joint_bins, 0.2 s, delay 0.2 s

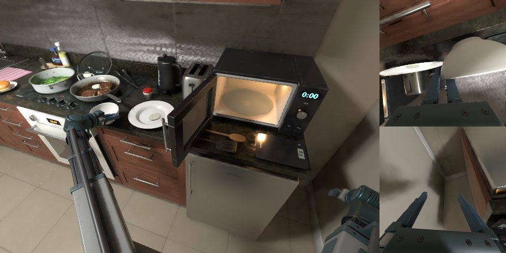R joints 28 7 7 0 -55 0, 537 -431 889, 51 -28 -82, 48 88 0, 80. L joints 53 110 97 59 -61 -82, 627 641 975, 89 -7 -45, 14 98 13, 13. Torso joints 594. Camera 41 28 1553, 71 24 -66, 32 -95 0

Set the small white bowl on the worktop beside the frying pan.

128 128 128 128 128 128 255 124 131 132 122 130 131 0 128
